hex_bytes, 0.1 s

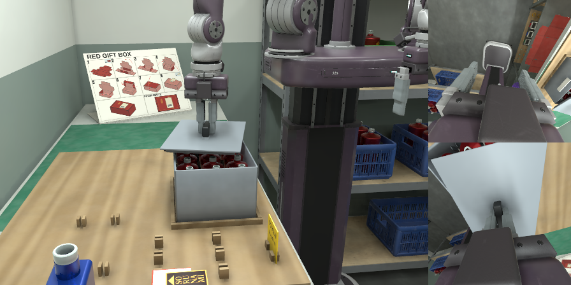R -17 275 902, 0 100 0, -99 0 12, 16. L 434 206 810, 0 100 0, -99 0 -12, 94. Base. Camera 1277, 0 33 94, 100 0 0

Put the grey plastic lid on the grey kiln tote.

8867D9805800806738FFF800800800800800800000800800800
